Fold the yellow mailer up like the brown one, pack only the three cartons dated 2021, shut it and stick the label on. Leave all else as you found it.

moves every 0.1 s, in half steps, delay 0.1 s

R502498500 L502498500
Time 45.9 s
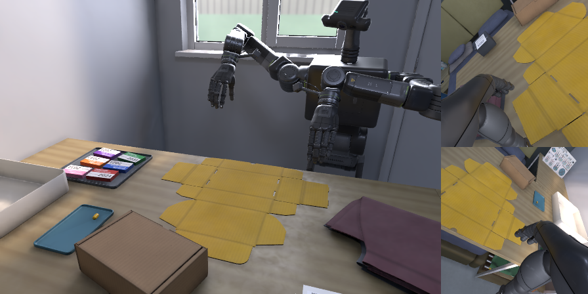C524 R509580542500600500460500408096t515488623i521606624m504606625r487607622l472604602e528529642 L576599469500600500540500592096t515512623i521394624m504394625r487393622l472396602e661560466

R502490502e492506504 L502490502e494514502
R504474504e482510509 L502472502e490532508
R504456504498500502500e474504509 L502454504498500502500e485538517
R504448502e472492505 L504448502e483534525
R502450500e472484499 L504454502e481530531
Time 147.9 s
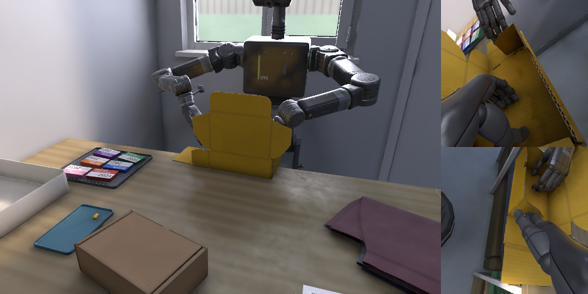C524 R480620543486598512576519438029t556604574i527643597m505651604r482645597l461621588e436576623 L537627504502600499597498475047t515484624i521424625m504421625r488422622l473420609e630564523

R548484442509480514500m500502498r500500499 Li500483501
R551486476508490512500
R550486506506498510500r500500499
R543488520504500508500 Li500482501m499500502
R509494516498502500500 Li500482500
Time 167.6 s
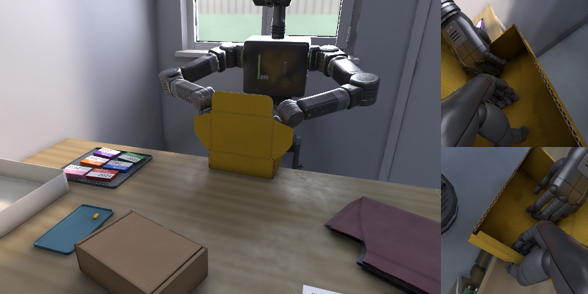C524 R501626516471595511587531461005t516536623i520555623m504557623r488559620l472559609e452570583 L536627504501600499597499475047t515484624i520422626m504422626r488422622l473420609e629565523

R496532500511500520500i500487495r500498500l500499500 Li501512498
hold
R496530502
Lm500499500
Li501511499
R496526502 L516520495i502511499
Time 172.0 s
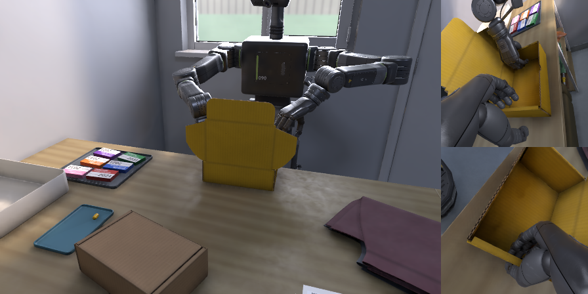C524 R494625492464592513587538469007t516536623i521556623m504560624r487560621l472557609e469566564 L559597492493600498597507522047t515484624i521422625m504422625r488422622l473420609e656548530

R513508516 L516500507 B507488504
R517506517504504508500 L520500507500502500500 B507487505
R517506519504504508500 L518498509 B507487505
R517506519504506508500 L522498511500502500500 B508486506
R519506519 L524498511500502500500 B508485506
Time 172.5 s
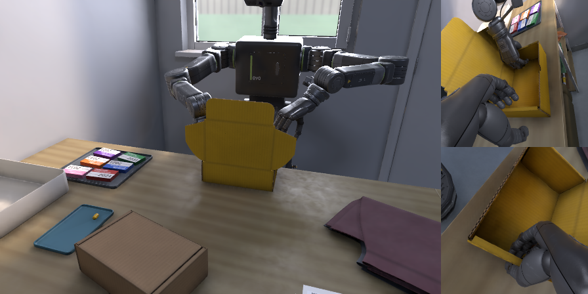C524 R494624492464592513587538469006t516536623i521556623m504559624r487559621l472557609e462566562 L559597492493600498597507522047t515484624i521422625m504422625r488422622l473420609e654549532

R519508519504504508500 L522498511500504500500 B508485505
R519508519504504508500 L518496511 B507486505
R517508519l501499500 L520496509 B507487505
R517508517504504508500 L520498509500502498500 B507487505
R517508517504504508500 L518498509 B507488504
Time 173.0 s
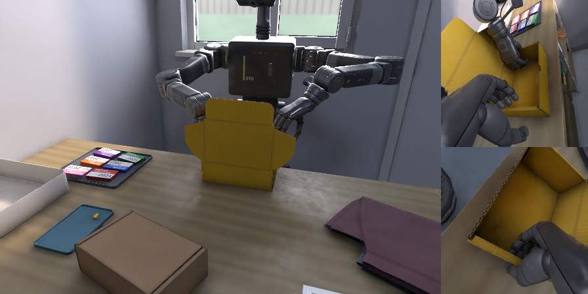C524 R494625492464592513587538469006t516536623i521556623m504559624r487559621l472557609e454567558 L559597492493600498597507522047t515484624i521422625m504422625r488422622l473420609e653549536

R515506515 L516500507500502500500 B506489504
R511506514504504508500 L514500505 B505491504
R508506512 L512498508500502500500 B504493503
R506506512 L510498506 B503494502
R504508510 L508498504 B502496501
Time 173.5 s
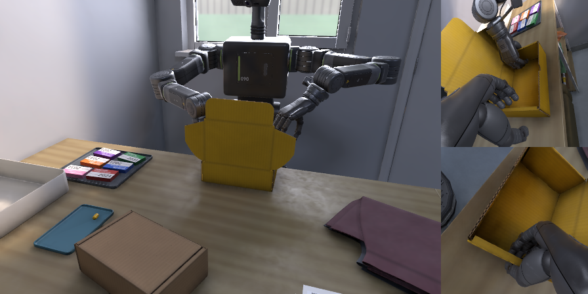C524 R494625492464592513587539469006t516536623i521556623m504559624r487559621l473557609e449567556 L558597492493600498597507522047t515484624i521422625m504422625r488422622l473420609e651550538

B501497501
hold
hold
hold
R500498502500500500500
R500496502 L498496502
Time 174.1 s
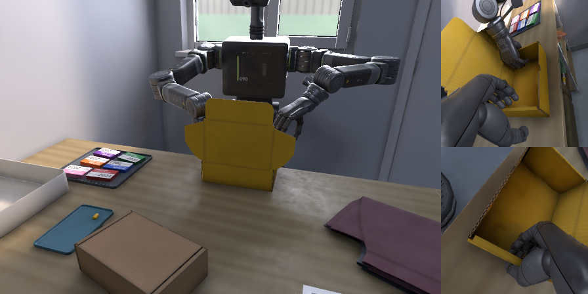C524 R494625492464592513587538469006t516536623i521556623m504559624r487559621l473556609e447567555 L558597492493600498597507522047t515484624i521422625m504422625r488422622l473420609e650550538

R498496502e498506494 L498494502e502510498
Re498514488 Le502518496
Re492522488 Le504526494
R498500502e492520488 Le502526494
Re494520488 L500498502e502526494
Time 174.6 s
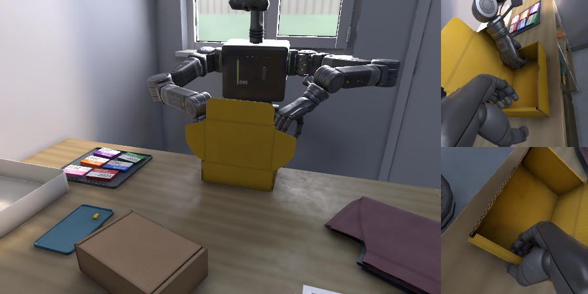C524 R494624492465593512588537469006t516537623i521556623m504559625r487559621l473556609e445570555 L558597492493600498597507522047t515484624i521422625m504422625r488422622l473420609e651553538

R498502504e496518488 Le502522494
Re498512492 L500498502
hold
hold
hold
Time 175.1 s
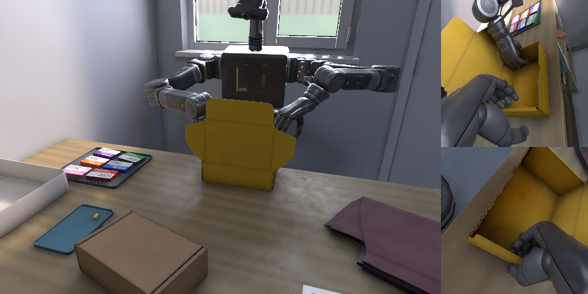C524 R494624492466593512588536469006t516537623i521556624m504559625r487559621l473556609e443574553 L559597492493600498597507522047t515484624i521422625m504422625r488422622l473420609e651557537

hold
hold
Rt503529486i499486494 L482498505506490492500t500501500i500499500m500499500r500499500l500499500
Rt501514495i500494498m500496498r500499500 L468496507509482484500t500507500i500494500m500494500r500493500l500493500
Rt500499500i501500500m500501500r500501500 L458494510511476478500t500513500i500488500m500488500r500487500l500490500
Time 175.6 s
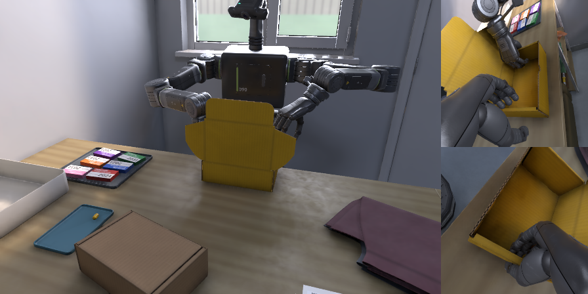C524 R494624492465593512588537469006t516537623i520556624m504559625r487559621l473556609e443574553 L558597493495600499597505524047t515484624i521422625m504422625r488422622l473420609e650556536

R496502502i501501500l500501500 L460494508513474475500t500517500i500484500m500484500r500483500l500488498
R498502502t500499500i500502500m500502500r500502500l500502500 L460494508513474477500t500516500i500485500m500485500r500485500l500490497
Rt500499500i499502500m500502500r500502500l500504500 L462494509513476477500t500510500l499492497
Rt500497500i499503500m500504500r500504500l500505500 L462494509513476477500l499493497
R500496502500500498500t500492500i500508501m500507500r500506500l500508500 L462494509513476477500
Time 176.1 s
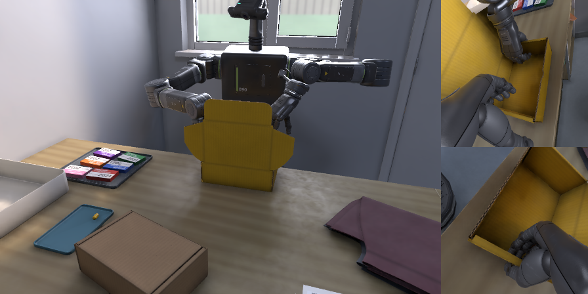C524 R494625492464593513587538469012t516534623i521559624m504561625r487561621l473558609e443574553 L549596495513599511589483543087t515504624i521402626m504403626r488402622l473405607e637549527

R498490502495498486500t499491500i500510501l500508500 L462494507513476477500
R496480500489496472500t499494500m500503500l500508500 L462494507511474478500
R494470502487494464500t499498501i500502501r500502500 L460496510511474478500
R494460504487494462500t500501501m500500501 L460498510513476477500e425472483
R496438506489496464500 L462502505513476477500e423478485
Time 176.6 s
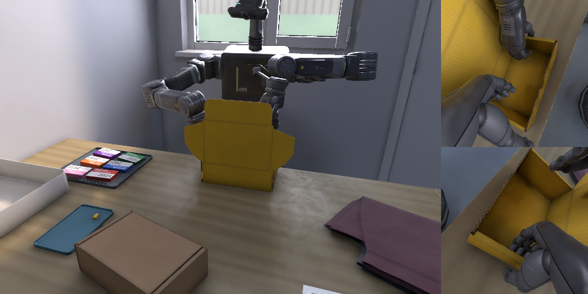C524 R494622492478597507592523469028t515525624i521569625m504567625r487567621l473569609e439577557 L541595497527592527573462557089t515505624i521401626m504402626r488401622l472402606e620543520

R494420510489500468500t500501500 L464512499511478480500
R481414515489506470500 L472534489509484486500
R463424521489510470500 L481554479506492492500
R437444526487516470500e437504571 L489566472
R421460531487522470500e433510589 L493568470
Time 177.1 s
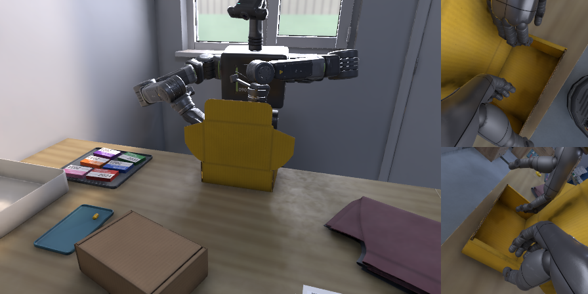C524 R490604494508600495594491466027t515526624i521568626m504568626r487568621l473570609e425578570 L533602495536584540556446563089t515505624i521401626m504402626r488401622l472402606e603545516

R411468531487524470500e438512597 L493564472
R411470529487524470500 L495560476
R411470518485524471500 L497550486
R414472497485522471500 L500534494
R428476457487514476500 L502524498
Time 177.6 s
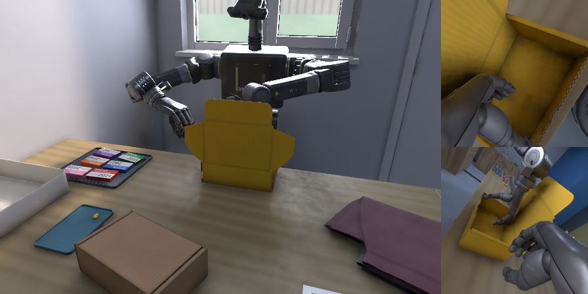C524 R471596500528594481581466452027t515526624i521568626m504568626r487568621l473570609e414580589 L531616489536584540556446563089t515505624i521401626m504402626r488401622l472402606e600551515

R447482428491506482500 L504522500
R476490437
R493496470498500498500 L504506500500498500500
L504502504
hold
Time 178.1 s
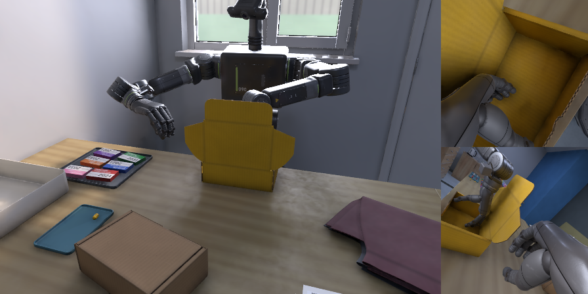C524 R459593488539588473573453450027t515526624i521568626m504568626r487568621l473570609e417583585 L531620488535585540556447563087t515505624i522404626m504402626r488401622l472402606e600554515

Li499497499
hold
Li500496499
R506494502 Li500496499
hold
Li500496499m500499500
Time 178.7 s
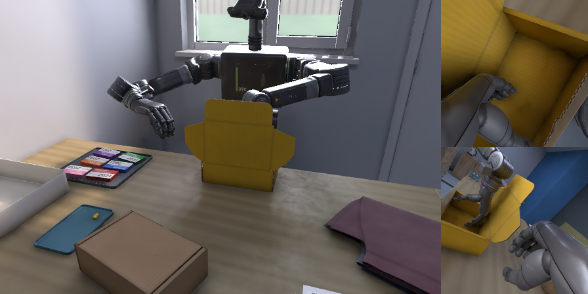C524 R459593489538588472573453450027t515526624i521568626m504568626r487568621l473570609e416583585 L531621489535585540556447564088t515505624i521403626m504402625r488401622l472402606e600554515

Li500495499
hold
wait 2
L504510502
L504516502
R502498502
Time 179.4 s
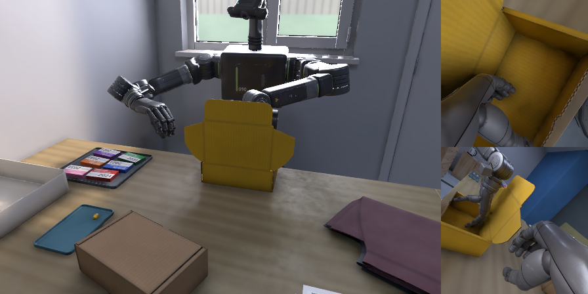C524 R459592489538588472573453450027t515526624i521568626m504568626r487568621l473570609e416582585 L530621489534585539556448564088t515505624i521403626m504402625r488401622l472402606e600554515

L506516504i500494498m501498499
Li500493498
Li500492498
Li500491498m500497500
R507492480498500498500 Li500490498
R518486441496500496500e528492447 Li500489498
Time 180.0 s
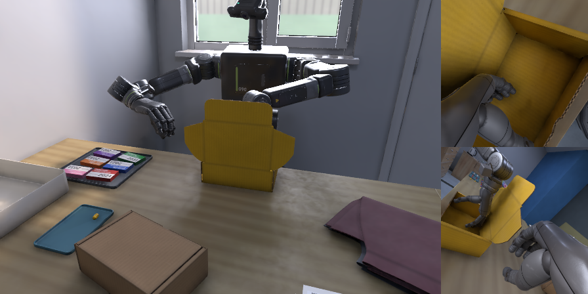C524 R459593489538588472573453450027t515526624i521568626m504568626r487568621l473570609e416582585 L530621488534586539557449565087t515505624i521405625m505403625r488401622l472402606e600554515

R535484427496500494500 Li500489498m500497501
R554490446 Li500489498
R565496475 Li500488497
R566498499 Li500487496m499496500
R557502522500504500500 Li500486496
